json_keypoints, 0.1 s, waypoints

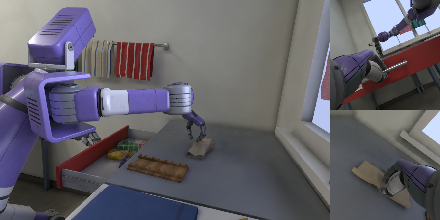R 644 -283 827, 5 4 -100, 42 -91 -2, 17, tips 15 31 124, 21 63 125, 4 63 126, -12 64 122. L 403 178 697, 5 -79 -62, -26 58 -77, 0, tips 14 -46 123, 21 -56 125, 4 -51 123, -12 -48 120. Base. Camera -189 -773 1157, 76 62 -21, 64 -76 6
{"right": {"points": [638.0, -288.1, 946.8, 636.6, -265.9, 827.4, 652.1, -300.0, 826.7], "thumb": [15.4, 30.7, 124.3], "index": [21.0, 63.0, 125.0], "middle": [4.1, 63.4, 125.5], "ring": [-12.3, 63.6, 121.8]}, "left": {"points": [396.9, 271.8, 770.9, 400.8, 183.4, 689.2, 406.0, 171.7, 704.5], "thumb": [14.0, -45.6, 122.6], "index": [20.7, -55.6, 125.0], "middle": [3.7, -50.9, 123.2], "ring": [-11.7, -48.3, 120.4]}, "base": [0.0, 0.0, 0.000]}

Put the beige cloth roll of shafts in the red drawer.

{"right": {"points": [637.0, -288.1, 940.3, 635.9, -265.8, 820.9, 652.1, -300.0, 820.3], "thumb": [15.5, 30.5, 124.3], "index": [21.0, 63.4, 124.8], "middle": [4.1, 63.3, 125.9], "ring": [-12.4, 63.5, 121.8]}, "left": {"points": [396.8, 272.0, 772.9, 400.6, 183.9, 690.9, 405.9, 172.2, 706.2], "thumb": [15.3, -61.6, 115.4], "index": [20.4, -47.6, 121.7], "middle": [4.2, -49.0, 122.8], "ring": [-11.7, -48.1, 120.3]}, "base": [-0.3, -0.1, 0.000]}
